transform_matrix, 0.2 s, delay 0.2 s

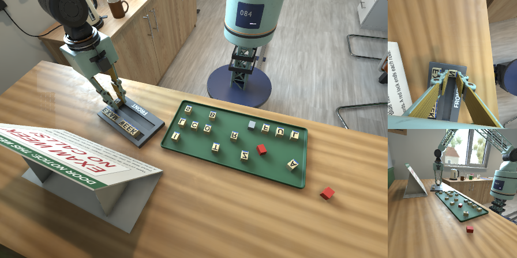R 804 -366 45, 0 1 -100, -94 33 0, 27. Camera 1179 107 592, -51 -23 -83, -33 94 -5
matrix: -0.330 -0.944 -0.001 0.804 -0.944 0.330 0.005 -0.366 -0.005 0.003 -1.000 0.045; gripper: 0.027

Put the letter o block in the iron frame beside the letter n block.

matrix: -0.329 -0.944 -0.002 0.804 -0.944 0.329 0.004 -0.366 -0.003 0.003 -1.000 0.047; gripper: 0.038
